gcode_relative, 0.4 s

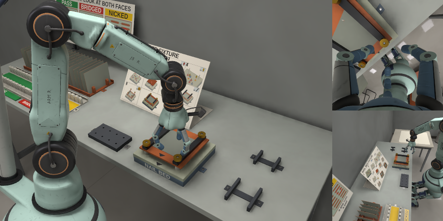R 246 -228 162, 0 0 -100, -97 -25 0, 70, tips 0 -43 146, 37 22 146, -37 21 146. Base. Camera -411 -712 853, 65 51 -56, 60 -80 -4

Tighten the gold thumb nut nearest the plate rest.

G91 G1 X-30.6 Y0.8 Z38.6 A0.0 B0.0 C0.0 S69.4
